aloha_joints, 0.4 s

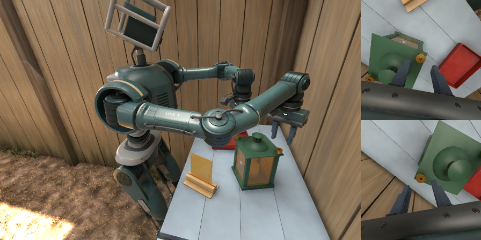R joints 83 7 -64 56 -110 106 169, 578 -55 245, 0 1 -100, -82 57 0, 44. L joints 91 18 -83 96 -89 97 -75, 431 17 243, 0 1 -100, -45 89 0, 44. Torso joints 431. Base. Camera 385 -665 614, -27 85 -45, 96 27 -6
[1.590, 0.307, -1.455, 1.674, -1.545, 1.695, -1.306, 0.40, 1.449, 0.119, -1.125, 0.978, -1.920, 1.843, 2.954, 0.40, 0.431, 0.000, 0.000, 0.000]

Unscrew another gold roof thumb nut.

[1.522, 0.307, -1.507, 1.684, -1.616, 1.631, -1.181, 0.40, 1.399, 0.135, -1.157, 0.998, -1.928, 1.790, 2.818, 0.40, 0.431, 0.000, 0.000, 0.000]
